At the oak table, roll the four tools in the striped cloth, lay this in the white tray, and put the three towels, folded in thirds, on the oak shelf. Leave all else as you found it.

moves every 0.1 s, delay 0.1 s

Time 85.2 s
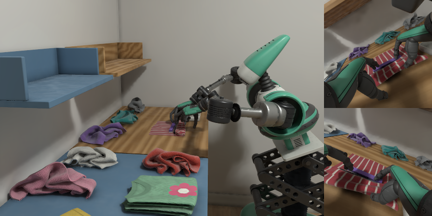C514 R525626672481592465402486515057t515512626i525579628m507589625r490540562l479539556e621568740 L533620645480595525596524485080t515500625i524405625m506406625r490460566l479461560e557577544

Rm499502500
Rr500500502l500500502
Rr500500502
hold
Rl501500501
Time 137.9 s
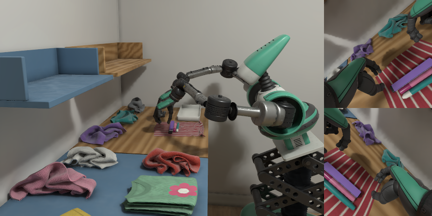C514 R503615682501600498401501490030t515524624i524569625m507570625r490541566l479539560e604556726 L501613635501600501598500482030t515476625i524431626m506430626r490460566l478461559e556576549

R477510506e483512492 L480510499499498501500
R485511503e488514497 L489511500
R492509502e493510499 L494508501
R496504501e496507500 L497504501
L500503500
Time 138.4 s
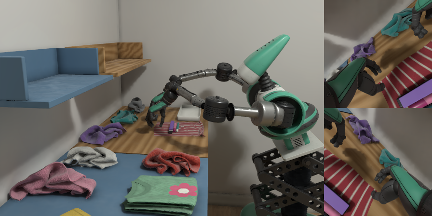C514 R494619684501600500400501491030t515524624i524569625m507570625r490541566l479539560e595560721 L493618635500600500599500485030t515476625i524431626m506430626r490460566l478461559e555578554

hold
hold
hold
hold
hold
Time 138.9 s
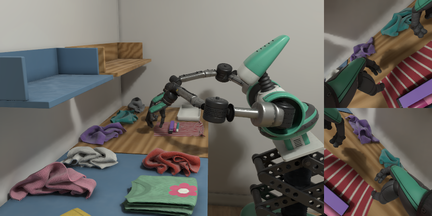C514 R494619684500600500400500491030t515524624i524569625m507570625r490541566l479539560e595561722 L493618635500600500599500485030t515476625i524431626m506430626r490460566l478461559e554579554

hold
hold
R501499500500499500500t500497500i500503500m500503500 L500500499500502500500t500502500i500497500m500497500
R500500500501496501500 L500500499499504500500
R500500500501492502500 L500500499499508501500t500502500e502499494
R500500499501488502500 L500500499500513501500
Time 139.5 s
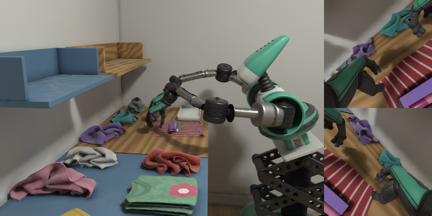C514 R494619684500600500401500488035t515522624i524571625m507572625r490541566l479539560e595562722 L493619635500600500598500482034t515477625i524429626m506428626r490460566l478461559e555579553

R501500499501486502500 L500501499500516501500
R501502500501485502500 L499502498499517501500
R500501500501484502500 L498501498499517502500
R500500500502484502500 L499500499500518502500
R500500499502484502500 L500501499500518501500
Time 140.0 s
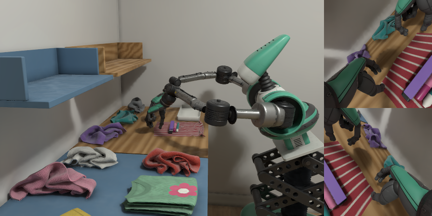C514 R494620684496600502407497464036t515521624i524572625m507573626r490541566l479539560e596565724 L492619634497600498590502456035t515478625i524428626m506428626r490460566l478461559e555581548

R501500499501484502500 L500500498500517501500e501502493
R501501500501484502500 L500501498499517501500
R500501500501484503500 L499501498499518501500
R500500499501484503500 L499500499500518502500
R501500499501484502500 L500501498500517502500
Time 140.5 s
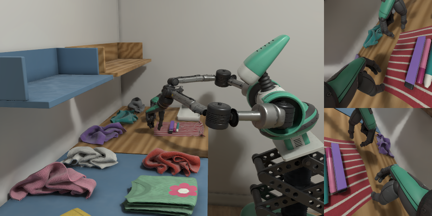C514 R493620684491600503421495439036t515521624i524572625m507573626r490541566l479539560e595571725 L492620634495600499571503429035t515478625i524428626m506428626r490460566l478461559e556583545

R500500500501484502500 L500501498499517501500
R500501500502484502500 L500501498499518501500
R500501500502484502500 L499501499499518501500
R501500499501484503500 L499501498500518501500
R501501499501484503500 L500501498500518501500
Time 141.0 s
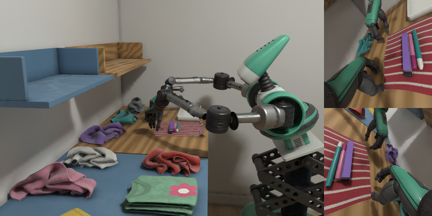C514 R493621684487599503440494420036t515521624i524572625m507573626r490541566l479539560e592575724 L491620633492600500547504412035t515478625i524428626m506428626r490460566l478461559e556587545

R501501500501484502500 L500501498499517502500
R500502500502485502500 L500502499499516502500e499500507
R500503500502487502500 L500504499499514501500
R500506500501491501500 L500506499499510501500
R500510501500495500500 L500510499500505500500
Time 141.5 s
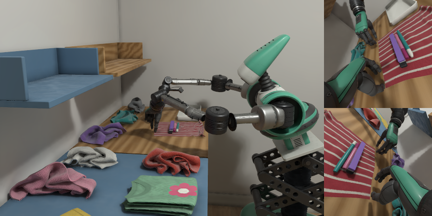C514 R493622683482598501467495406036t515521624i524572625m507573626r490541566l479539560e589578721 L491621632489599502516503401035t515478625i524428626m506428626r490460566l478461559e555588549

R500512500 L500511499500502500500
R501511499 L500511500
R501507500 L501507500
R500504500 L501504500
hold
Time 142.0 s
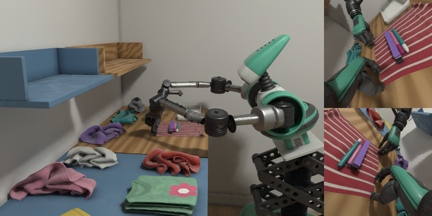C514 R493627683482598500471495404036t515521624i524572625m507573626r490541566l479539560e588581720 L491626632489599502511503401035t515478625i524428626m506428626r490460566l478461559e555591549

hold
Lt501501500
hold
R500500500
R500501500 Lt502501500
R500502500
R500502500 Li500499500
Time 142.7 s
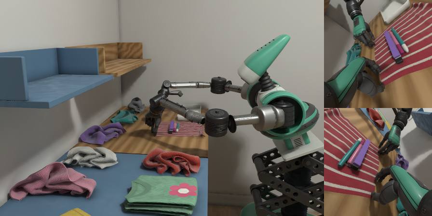C514 R493628683482598500471495404036t515521624i524572625m507573626r490541566l479539560e587581720 L491626632489599502511503401035t514478624i524428626m506428626r490460566l478461559e555591549

hold
hold
R500501500 Lt502501500
R500502500
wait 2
R500499500t500500501 L500499500
R501496500 L500496500
R503496500 L502496501
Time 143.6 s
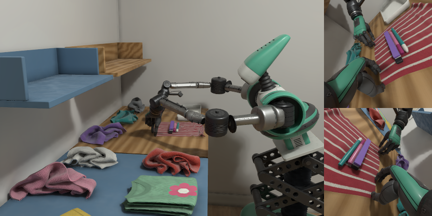C514 R493628683482598500471495404036t515521625i524572625m507573626r490541566l479539560e587581720 L491626632489599502511503401036t516479624i524427625m506428626r490460566l478461559e555591549

R505497499 L504497502t500500501
R505502499 L503501502t499500500
R502505500 L501505501
Rt500500499
hold
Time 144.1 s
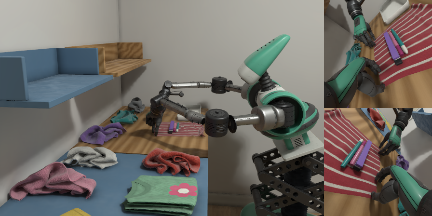C514 R495628683482598500471495404036t515521625i524572625m507573626r490541566l479539560e589581721 L492626633489599502511503401037t516479624i524427626m506428626r490460566l478461559e555592549

L500502500
Li500501500
hold
Lt499499501
Rt500502500i500497500m500497500 Lt500498501i500503500m500503500
R499502499t500504501i500495500m500494500 L500502501t500495500i500506500m500506500
R499502498i500495500 L499502502t500494500
R499502497t500505500i500495500m500494500 L499502503t500493500i500506500m500506500
R498502497t501507500i500495500m500494500 L499502503t500494500i500506500m500506500
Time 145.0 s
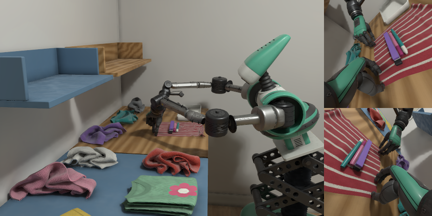C514 R495628683482598500471495404031t514522625i524568625m507568626r490541566l479539560e589581721 L492626633489599502511503401030t515477625i524433626m506432626r490460566l478461559e555592549

R498502497t501507500i500495500m500494500 L499502503t500493500i500506500m500506500
R499502497t501507500i500495500m500494500 L499502504t501492500i500506500m500506500
R499502496t501507500i500495500m500494500 L499503504t501492499i500506500m500506500
R499502496t501508500i500494500m500494500 L500503504t501491499i500506500m500506500
R498502497t501508500i500494500m500494500 L500503503t501491499i500506500m500506500
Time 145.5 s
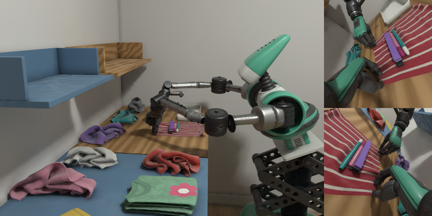C514 R494628681482598500471495404015t514529625i524560626m507559626r490541566l479539560e588581720 L492626634489599502511503401014t514470625i524442626m506442626r490460566l478461559e555591551

R499502497t501508499i500494500m500494500 L499502503i500506500m500506500
R499502497t501508499i500494500m500494500 L499502502t500495500i500506500m500506500
R499502497t501508499i500494499m500494499 L500502502t500495500i500506499m500506500
R499502497i500494499 L500502502t500494499m500505499
R499501498t500506500m499496499 L499502503t500492499
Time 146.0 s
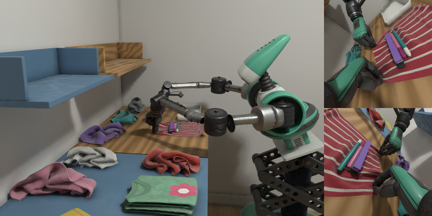C514 R494629680482598500471495404000t515540625i524551626m507550626r490541566l479539560e588581720 L491626636489599502511503401000t515462625i524450626m506451626r490460566l478461559e555591552

Rt500507499
Rt500508499 Lt501492499
Rt501509497i498496499m499495498r500500499l500500499 Lt501493498m499503499
Rt502515494i497493498m499491496r500500497l500500497 Lt502487495i498505498m499506497r500500498l501500499
Rt502523492i496489496m499489494l501500497 Lt502480492i497508497m499509495r500500497l501500497
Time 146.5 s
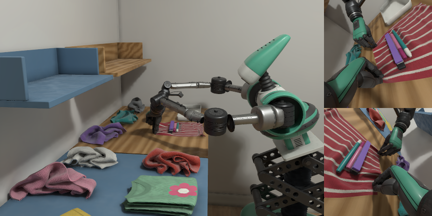C514 R493629680482598500471495404000t515541626i525549625m506549627r490541566l479539560e587581720 L491626636489599502511503401000t514461626i525450625m507452626r490460566l478461559e555591553

Rt502522492r500500497 Lt503478491i496509496m499509494
Rr500500497l501501498 L500502500r500500497l501500497
Rl500500498 Lr500500497
Rt502522492r500500497l500500498 Ll501499498
Rr500500497l500500498 Lt503480492r500500497l500500498
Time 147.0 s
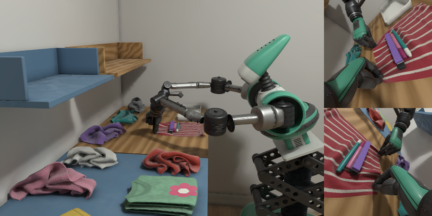C514 R493629680482598500471495404000t515543626i524547624m507548626r490540562l479540556e587581720 L491626636489599502511503401000t514460625i524450625m508453625r490460562l479461556e555591552

Rl500501498 Ll500500498
Rr500501497l500501498 Lr500499497l500500498
Rl500501498 Ll500499498
Rr499501498
Rr499501499l500501499 Lr499499499l500499499
Rr499501499l500501499 Ll500499499
Rr500501499 Lr499499499
Rr500501499 Lr500499499l500499499
Lr500498499
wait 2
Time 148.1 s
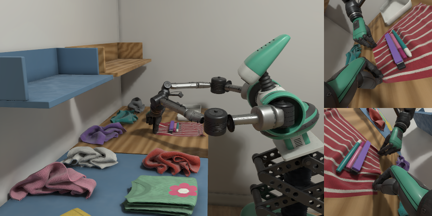C514 R493629679482598500471495404000t515543626i524547625m507548626r490543556l478542551e587581720 L491626636489599502511503401000t514459625i524450625m508453625r490457556l478458550e555591552

R500501501t502520492i497493497m498491494
R501501503t501508496i500502500m499501497r500499502l501499502
R501501504t500489499i501515502m501514499r500498507l501499503
R501501504t501482499i501522501m501522499r500498506l501498507
R501501504t500479500i500521500l501498506
R501501503i500519499m499512500r500500502l500499504
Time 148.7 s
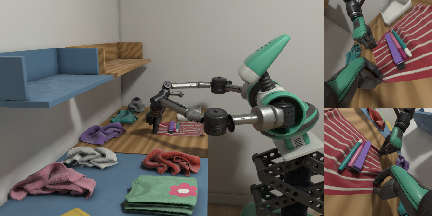C514 R494629681482598500471495404016t515533624i524561626m507565625r490540562l479540556e588581720 L491626636489599502511503401000t514459625i524450625m508453625r490457556l478458550e555591552

R501501504t500489500i499510499r500500502
R500501505t501491500i499503499r500500502l500500502
R500501505t501492500i500499500r500500502
R501501504r500500502
hold
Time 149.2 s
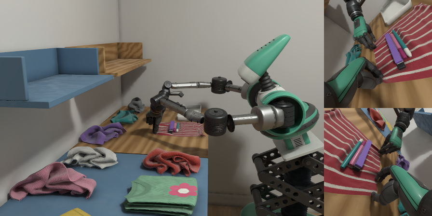C514 R494629683482598500471495404038t515520623i524573625m506573625r490540565l479539560e588581721 L491626636489599502511503401000t514459625i524450625m508453625r490457556l478458550e555591552

Rt501497501
hold
hold
Rt501498501
hold
Rt501499501
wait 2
R499502501502500499500
R499502500504500497500t501499500
hold
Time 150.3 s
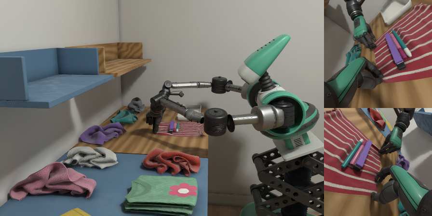C514 R495628683482598500471495404038t515520625i524573625m506573625r490540566l479539560e588581721 L491626636489599502511503401000t514459625i524450625m508453625r490457556l478458550e555591552

Rt501499500
hold
hold
R500502500t500505500i500496500m500495500
hold
R499503499
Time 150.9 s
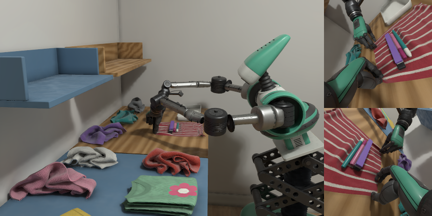C514 R495629683485599504471499404035t515521625i524571625m506570625r490540566l479539560e587580720 L491626636489599502511503401000t514459625i524450625m508453625r490457556l478458550e555591552

R498503498t501506500i500496500m500495500
hold
R499503498t501506499i500496500m500495500
R499503498t501507499i499496500m500495500
Ri500496500m500495500
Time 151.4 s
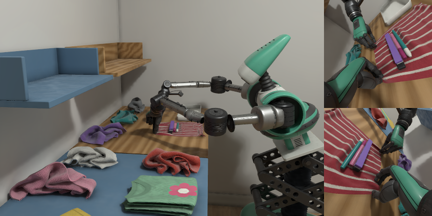C514 R494629682484599504471499404023t515527624i524566625m506563625r490540566l479539560e587580719 L491626636489599502511503401000t514459625i524450625m508453625r490457556l478458550e555591552

R499502499t500504500i500497500m500495500
Rt500503500i500496500m500495500
R499503499t500503500m500495500
R499503499t500503500i500496500m500495500
R499503499t500504500i500496500m500495500
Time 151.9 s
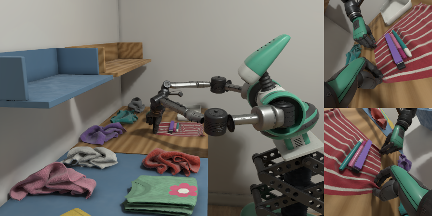C514 R494629681484599503471499404010t515533624i524562625m506555625r490540566l479539560e587580719 L491626636489599502511503401000t514459625i524450625m508453625r490457556l478458550e555592552

Ri500496500m500495500
R499503500t500504500i500496500m500495500
Rt500504500i500495500m500495500
Rt500504500i500495500
R500503502t499505500i500494500
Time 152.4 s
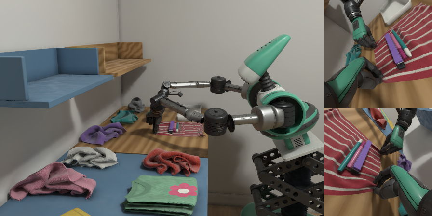C514 R494629680484599503471498404002t516537624i524558626m506550626r490540566l479539560e587580718 L491626636489599502511503401000t514459625i524450625m508453625r490457556l478458550e555592552

Rt499506500i500494500
Rt500508499i500493499
Rt500505499i499492498
Rt500508497i499495498m499494497l500500499
Rt501515495i497493497m499491495r500500498l500500498
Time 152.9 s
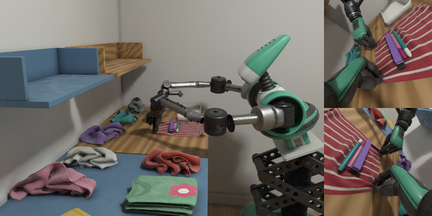C514 R494629680484599503471498404000t515538626i525552626m507551627r490540566l479539560e587580719 L491626636489599502511503401000t514459625i524450625m508453625r490457556l478458550e555592552

Rt502521492i497491496m499488493r500500497l501500497
Rt502522491
Rt501522492r500500497l501500497
Rr500500497
Rl500500498
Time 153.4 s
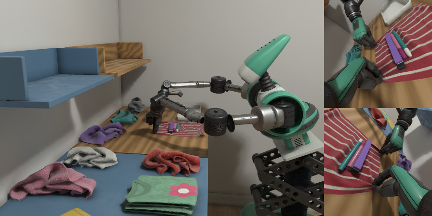C514 R494629681484599504471499404000t516539625i525551625m509550627r490540563l479539557e587580719 L491626636489599502511503401000t514459625i524450625m508453625r490457556l478458550e555591552

Rr500500497l500500498
Rl500500498
Rr500501497l500501498
Rl500501498
hold
Rr500501499l500501499
Rl500501499
Rr499501499
Rt502527488i496488495m496485492r499501499 Lt504474489i496513495m497512494
R500501500t502529487m496484491 L500500500t504472487i496514494m497512493
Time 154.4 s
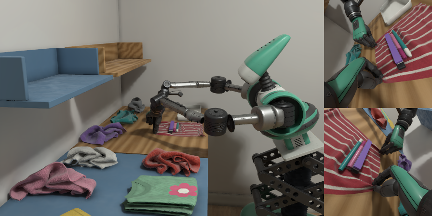C514 R494629681484599504471499404000t516539625i525551625m508550627r490542557l478541551e587580719 L491626636489599502511503401000t514459625i524450625m508453625r490457556l478458550e555592552

R502499500501499500500i495488495r500501499 L501498500499501501500
R503495500501499501500 L502495499499502503500m498512493
R505490499501498502500 L504491499498502504500
R506487499500498503500t501521491i498491496m498488493 L505488499498502505500
R506487499501498503500t501514495i499494498m499491496 L506488499498502505500t502479492i496509496m499508495
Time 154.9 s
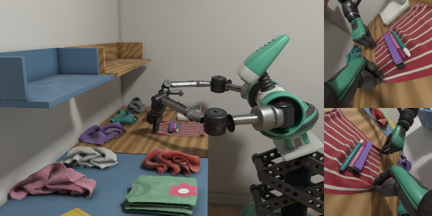C514 R495627681483598505473500404000t516540625i523551626m506549627r490543556l478541551e588579720 L492625636486599501509502400000t515459625i525451625m506454625r490457556l478458550e555591551

R506488499501498503500r500501500 L506490499498502505500t501486495i497506497m499505497
R508489499501498504500 L507490500499502505500e501492491
R510490499501499505500 L508491499499501506500
R511490499502500506500 L510491498499500507500
R511490498502500507500 L511490499500500508500
